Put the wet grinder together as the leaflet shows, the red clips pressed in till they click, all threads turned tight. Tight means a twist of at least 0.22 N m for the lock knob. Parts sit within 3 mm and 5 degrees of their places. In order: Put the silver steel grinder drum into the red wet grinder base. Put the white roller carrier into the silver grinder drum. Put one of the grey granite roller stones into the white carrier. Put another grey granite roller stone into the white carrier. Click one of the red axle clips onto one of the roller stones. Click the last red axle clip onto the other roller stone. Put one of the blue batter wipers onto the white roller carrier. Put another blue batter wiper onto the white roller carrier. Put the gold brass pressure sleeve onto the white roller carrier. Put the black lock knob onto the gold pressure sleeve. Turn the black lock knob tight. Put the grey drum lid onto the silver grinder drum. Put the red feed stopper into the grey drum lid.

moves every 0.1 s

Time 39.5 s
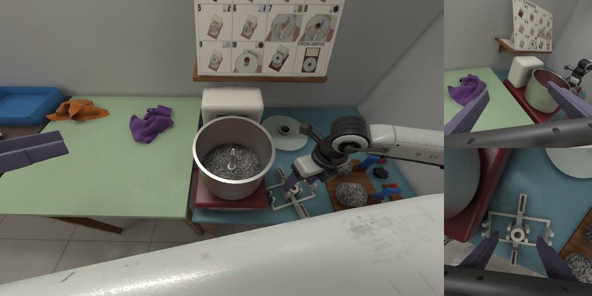C555 R565630303500600500596500529081e631546271 L420564301568534565573458446128e384581195

R500501501
R499507500
R499513500
R500516500
R500517500
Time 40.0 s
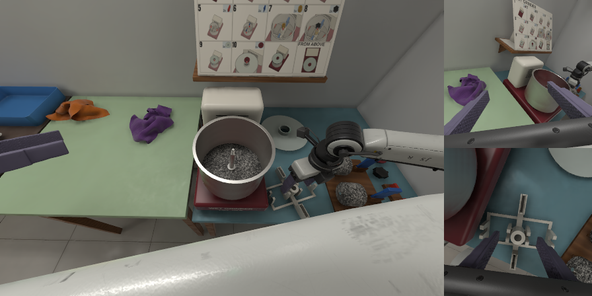C555 R564635303500600500596500529081e630548272 L420564301568534565573458446128e384581195

R500515500
R500512500500500500460
R500507500500500500460
R499502500500500500460
R500500500500500500460
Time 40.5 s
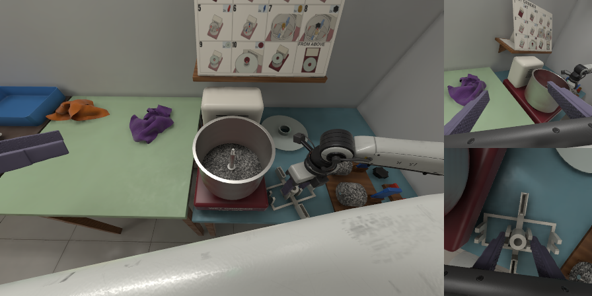C555 R564640303500600500596500529054e629551272 L420564301568534565573458446128e384581195

R500500500500500500490
R500500500500500500490
R500498500500500500490
R500490501
R501478502
R503462503
